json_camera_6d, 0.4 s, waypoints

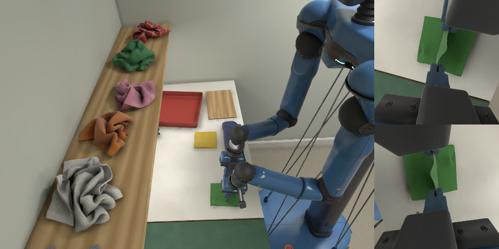R 179 237 1230, -15 87 48, -99 -12 -10, 2. L 171 298 1162, -15 56 81, 99 13 10, 2. Base. Camera 1855, -8 -73 -68
{"right": {"position": [0.179, 0.237, 1.230], "rotation": [0.029, 0.486, -0.873, -0.988, -0.118, -0.098], "gripper": 0.002}, "left": {"position": [0.171, 0.298, 1.162], "rotation": [0.045, -0.817, 0.574, 0.987, 0.125, 0.100], "gripper": 0.002}, "base": [0.000, 0.000, 0.000]}

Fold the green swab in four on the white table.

{"right": {"position": [0.181, 0.236, 1.229], "rotation": [0.030, 0.487, -0.873, -0.988, -0.120, -0.101], "gripper": 0.005}, "left": {"position": [0.174, 0.297, 1.161], "rotation": [0.046, -0.817, 0.574, 0.986, 0.128, 0.103], "gripper": 0.000}, "base": [-0.001, 0.000, 0.000]}
